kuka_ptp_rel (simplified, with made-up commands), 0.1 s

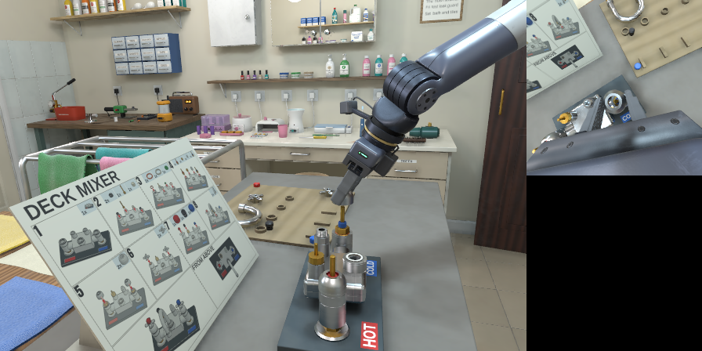R joints -30 34 83 -29 43 60, 572 211 168, 49 -10 -87, -21 -98 0, 40. Torso joints 529. Base. Camera 473 920 416, 33 -90 -28, -94 -33 -4

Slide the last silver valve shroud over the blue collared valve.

PTP_REL {A1 0.01, A2 0.57, A3 0.45, A4 -0.53, A5 -0.89, A6 0.72}
GRIP(34.2)
